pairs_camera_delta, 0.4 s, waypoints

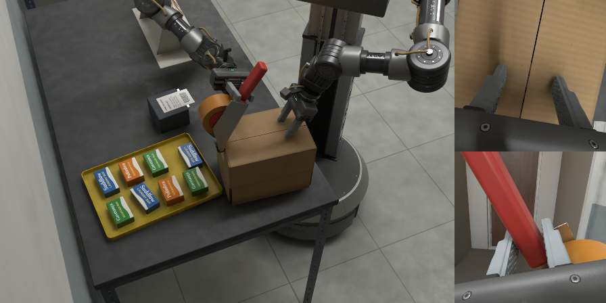R 45 -147 1454, 36 59 -73, -91 5 -41, 28. L 173 -76 1611, -40 67 63, -26 -74 62, 54. Base. Camera 1397, -2 -64 -77

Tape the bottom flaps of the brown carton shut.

R: position x=+37 y=-6 z=+6 rotation rx=-0.8 ry=-2.2 rz=+1.5 grip=-28 | L: position x=+0 y=+4 z=+4 rotation rx=+0.2 ry=+0.1 rz=-0.2 grip=+1 | base forward=+0 left=+0 turn_left=+0.0
